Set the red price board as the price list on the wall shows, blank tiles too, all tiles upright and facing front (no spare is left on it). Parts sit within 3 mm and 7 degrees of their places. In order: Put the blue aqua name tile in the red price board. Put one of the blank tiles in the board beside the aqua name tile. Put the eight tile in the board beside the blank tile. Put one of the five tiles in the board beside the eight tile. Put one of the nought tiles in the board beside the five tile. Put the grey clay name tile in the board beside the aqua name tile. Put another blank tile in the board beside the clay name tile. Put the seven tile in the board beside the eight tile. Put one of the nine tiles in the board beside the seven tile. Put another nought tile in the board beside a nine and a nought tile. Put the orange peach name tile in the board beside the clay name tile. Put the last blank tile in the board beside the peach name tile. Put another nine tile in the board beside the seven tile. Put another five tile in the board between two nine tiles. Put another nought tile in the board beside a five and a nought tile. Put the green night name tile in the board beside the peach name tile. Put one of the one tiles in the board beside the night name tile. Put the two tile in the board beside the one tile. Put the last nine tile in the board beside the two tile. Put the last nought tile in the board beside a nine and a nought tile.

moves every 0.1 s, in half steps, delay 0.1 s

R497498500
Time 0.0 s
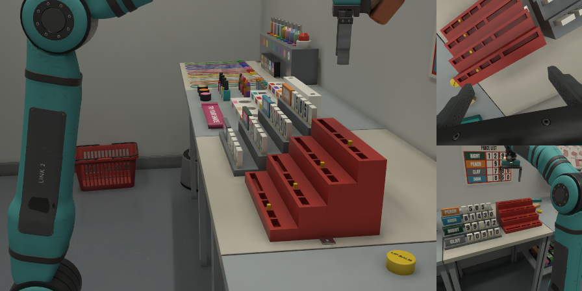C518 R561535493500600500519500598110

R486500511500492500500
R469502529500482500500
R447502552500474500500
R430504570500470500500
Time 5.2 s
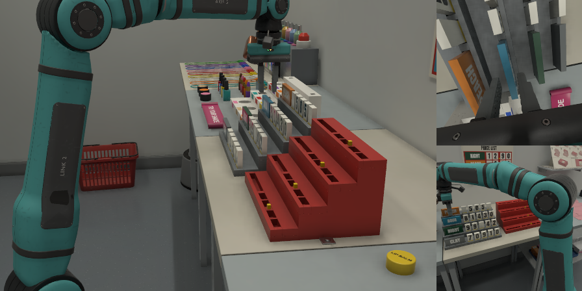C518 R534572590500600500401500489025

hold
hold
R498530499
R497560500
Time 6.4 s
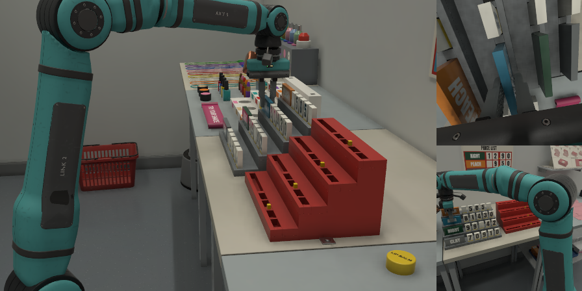C518 R533582590500600500401500489011

hold
R498494499
R498472499
R498446499
R497414497
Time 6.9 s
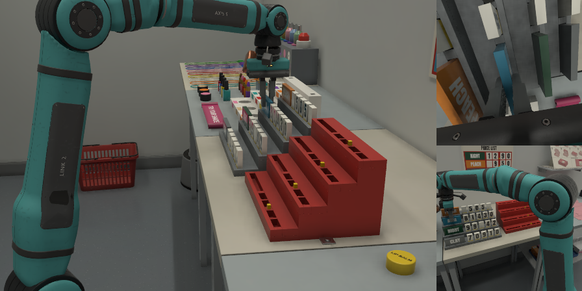C518 R533581590500600500401500489011

R495398491
R492406460
R485430426
R482466395
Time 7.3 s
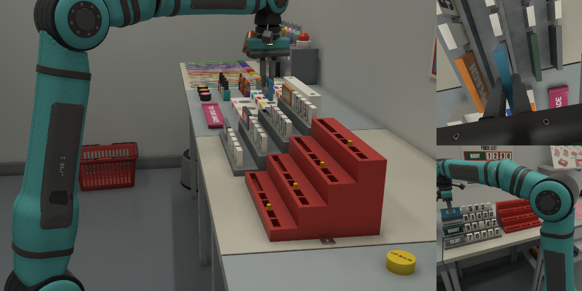C518 R533566588500600500401500489011

R479494383
R479514377
R479518377
R476518377
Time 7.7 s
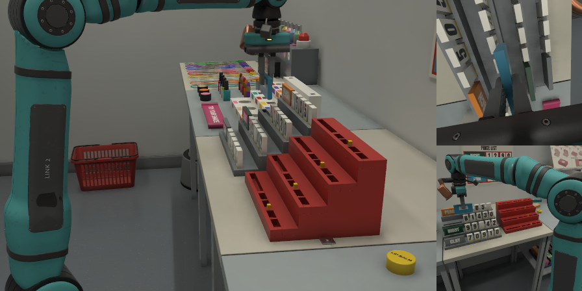C518 R530563569500600501401500489011

R476518377
R477520376
R479520377
R479522377
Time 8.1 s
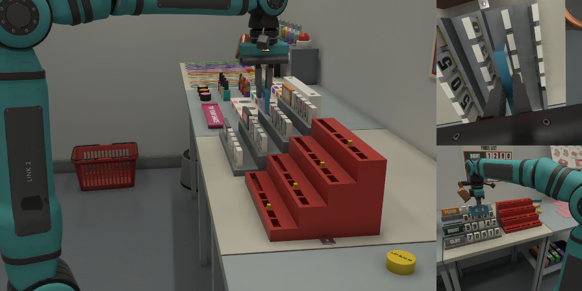C518 R527567547500600501401500489011

R479524377
R478528379
R479532380
R479538383
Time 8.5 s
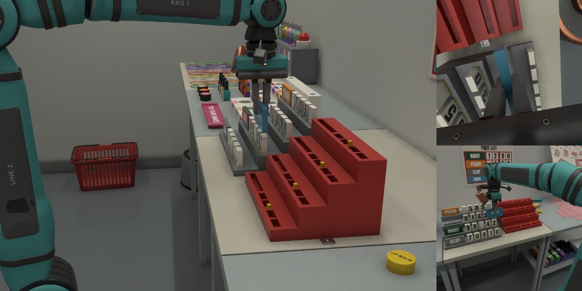C518 R524572525500600501401500489011

R481546387
R483558401
R486564419
R490564446
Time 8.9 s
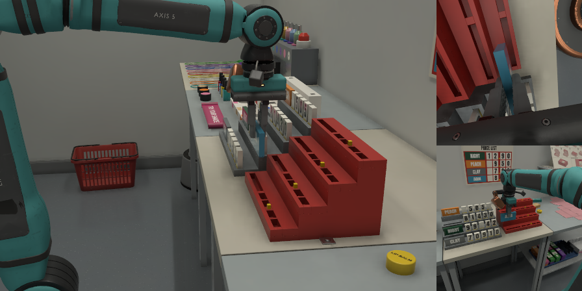C518 R521580505500600501401500489011

R496556471
R496536489
hold
hold
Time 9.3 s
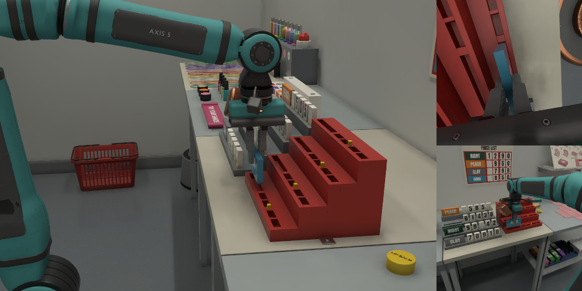C518 R520591498500600500401500489011

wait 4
R499498502
hold
hold
hold
R500510500
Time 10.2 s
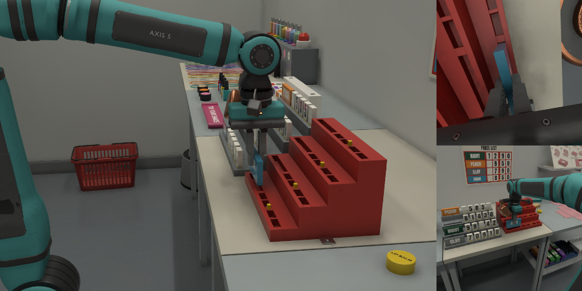C518 R520591498500600500401500489011

R500522500
R500532500
R497530500
R497518500
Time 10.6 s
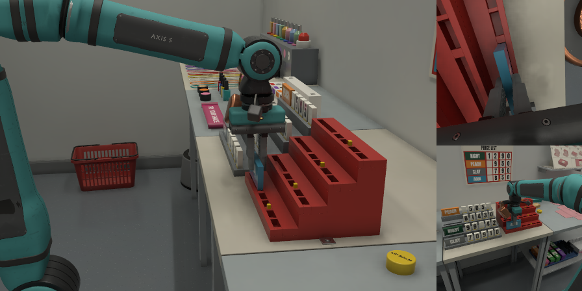C518 R520595498500600500401500489011

hold
hold
hold
R498498499500500500515
hold
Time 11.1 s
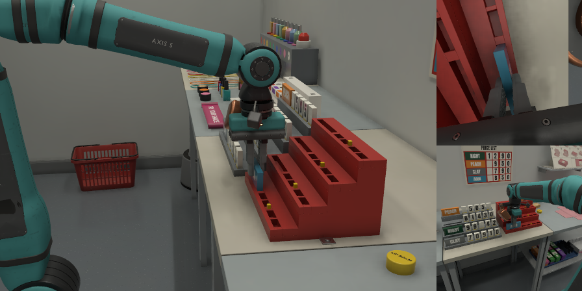C518 R520597498500600500401500489011

hold
R497498500
R497486500
R497464500
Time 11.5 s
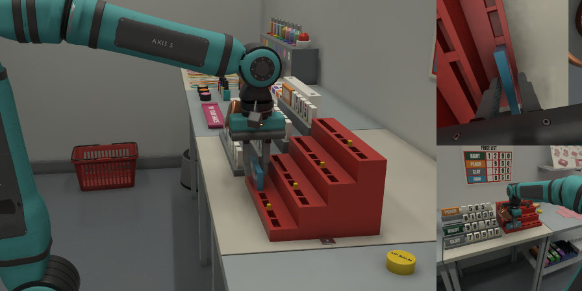C518 R520597498500600500401500489026

R500442513
R502430538
R504434568
R507448593
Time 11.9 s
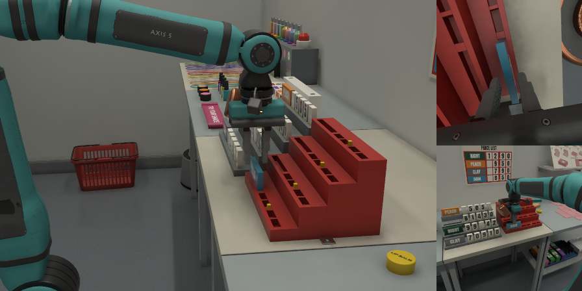C518 R520589500500600500401500489026

R508464607
R509476616
R508482617
R508486617
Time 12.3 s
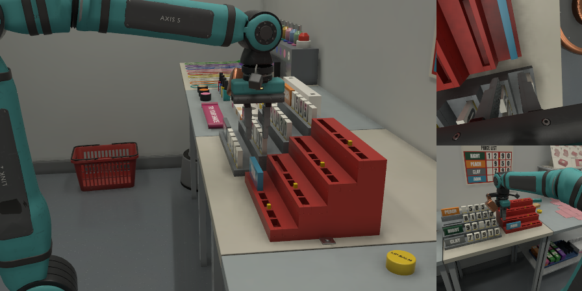C518 R521582518500600499401500489026

R507488614
R507492609
R507498593
R504506571
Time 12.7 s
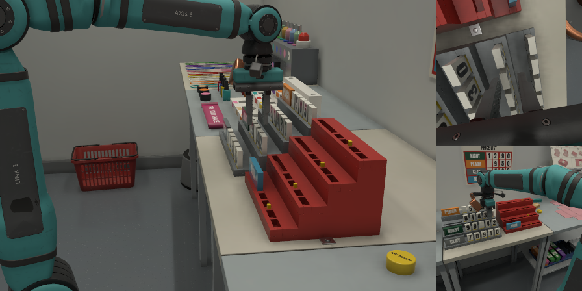C518 R523580539500600499401500489026

R502508545
hold
R498502506
hold
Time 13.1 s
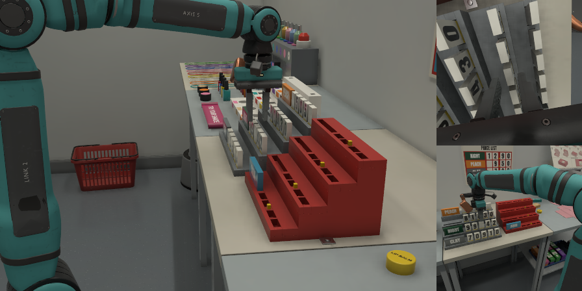C518 R524581549500600500401500489026

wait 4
R497496497
hold
hold
R498522499
R498546499
